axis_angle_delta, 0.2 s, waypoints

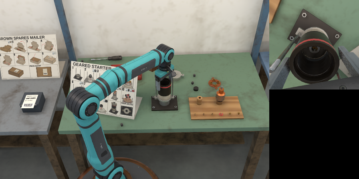R 282 -446 165, 0 0 -100, -40 91 0, 92. Base. Camera -961 81 1391, 71 -20 -68, -33 -94 -7

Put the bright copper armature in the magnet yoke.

position: 0.0 0.0 2.8
base: 0.0 0.0 0.0
